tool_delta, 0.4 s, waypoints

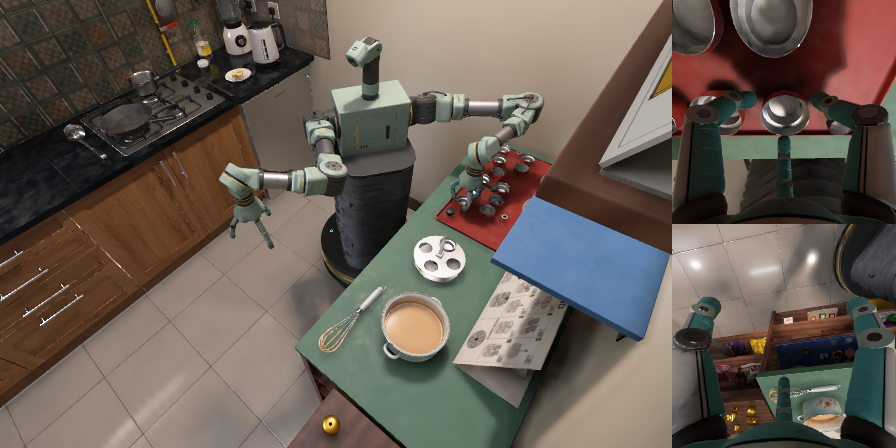R -320 881 708, 0 100 0, 98 0 18, 142, tips 0 -82 147, 71 41 147, -71 41 147. L 451 1029 943, 0 100 0, -20 0 -98, 69, tips 0 43 146, 37 -21 146, -37 -21 146. Base. Camera 1069, -5 77 63, 100 6 0

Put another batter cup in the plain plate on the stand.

R500500500 L500500500500500500486t500493500i493503500m507503500 B500500500
